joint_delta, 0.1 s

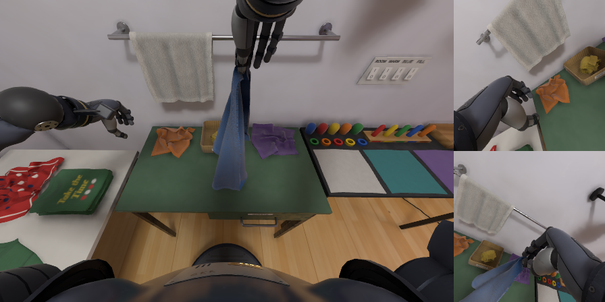R joints 132 25 -81 119 81 -101 100, 429 -28 1338, 32 4 -95, 94 -13 31, 0, tips 14 35 124, 22 50 126, 5 48 126, -13 47 122, -28 49 109. L joints 102 84 -93 132 60 -65 55, 479 321 1122, 18 0 -98, -98 0 -18, 36, tips 15 -21 124, 21 -72 125, 4 -72 126, -13 -73 122, -28 -74 109. Torso joints 752. Base. Head 0 52. Camera 125 1 1457, 62 0 -79, 0 -100 0

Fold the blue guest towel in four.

R499504501503500501499500t505534483i496478489m500489494r500501500l500500500 L500496500500499497503501t500500500i500500500m500500500r500500500l500500500 B500500508 E501500
